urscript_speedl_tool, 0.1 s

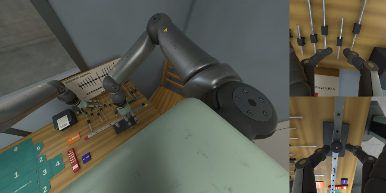R -124 628 252, 3 100 -3, 65 -5 -76, 32, tips 0 -26 145, 23 102 130, 0 24 147, -23 102 130. L -431 688 305, 5 100 3, -80 6 -60, 23, tips 0 21 145, 23 -100 132, 0 -19 146, -23 -102 129. Base. Camera 760, 0 84 54, 100 0 0

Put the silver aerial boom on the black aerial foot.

speedl(in_tool([0.000, 0.000, 0.000, 0.00, 0.11, -2.09]), a=5) # right
rq_move(190) # right
set_thumb([0.000, 0.000, 0.000]) # right
set_index([0.000, 0.000, 0.000]) # right
set_middle([0.000, 0.000, 0.000]) # right
set_ring([0.000, 0.000, 0.000]) # right
speedl(in_tool([0.000, 0.000, 0.000, 0.00, 0.00, 0.00]), a=5) # left
rq_move(209) # left
set_thumb([0.000, 0.000, 0.000]) # left
set_index([0.000, 0.000, 0.000]) # left
set_middle([0.000, 0.000, 0.000]) # left
set_ring([0.000, 0.000, 0.000]) # left
set_base([0.000, 0.000, 0.00])
